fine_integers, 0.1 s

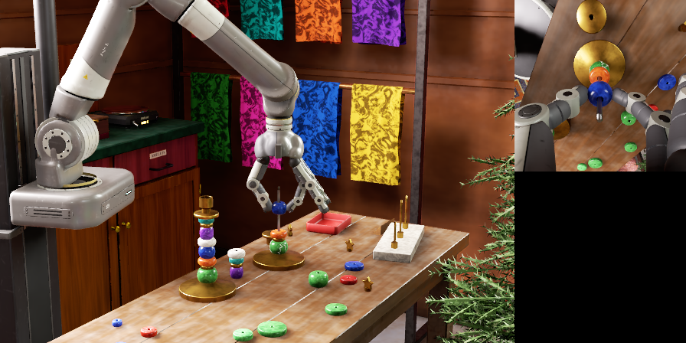R 537 110 147, 1 0 -100, 98 17 1, 30, tips 0 -28 176, 30 109 170, 0 25 178, -30 104 172. Camera 934 -1740 669, -23 95 -23, 97 24 0
53695,11035,14696,20181,24037,85,3002,0,-2805,17573,3034,10856,16995,0,2527,17784,-3034,10443,17237

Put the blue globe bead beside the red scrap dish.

53698,11051,19084,20187,24059,47,1534,0,-1818,17239,3034,10942,16919,0,964,17205,-3034,10406,17259
